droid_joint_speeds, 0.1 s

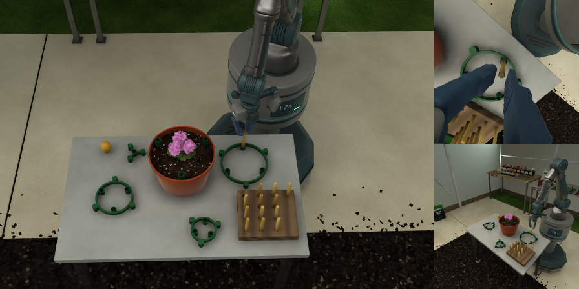R joints 46 19 143 -1 18 -45, 254 -234 116, 0 -1 -100, 1 100 -1, 19. Torso joints 28. Base. Camera 1254 -840 1657, -52 25 -82, 42 91 2

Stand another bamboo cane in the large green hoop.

[-0.12, -0.17, -0.46, 0.02, 0.64, 0.58, 0.79, 0.000, 0.000, 0.000, 0.00]
